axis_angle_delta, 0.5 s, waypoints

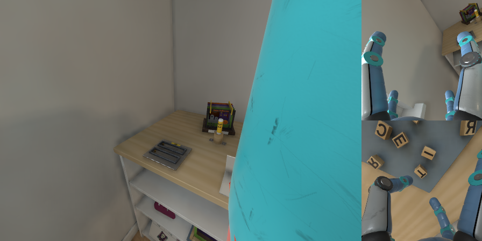R -147 -730 110, 0 1 -100, -18 -98 -1, 42, tips 0 -27 123, 96 0 108, 0 28 123, -96 0 108. L 409 291 410, 36 -93 -7, -92 -37 11, 126, tips 0 73 123, 73 0 123, 0 -73 123, -73 0 123. Base. Head -59 25. Camera 123 -79 375, 47 -78 -42, -86 -51 0

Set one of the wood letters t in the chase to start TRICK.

right position: -0.2 0.0 -1.8; gripper: 3.0; thumb: 0.0 0.5 -0.1; index: -0.1 0.0 0.0; middle: 0.0 -0.6 -0.2; ring: 0.1 0.0 0.0
base: 0.0 0.0 0.0
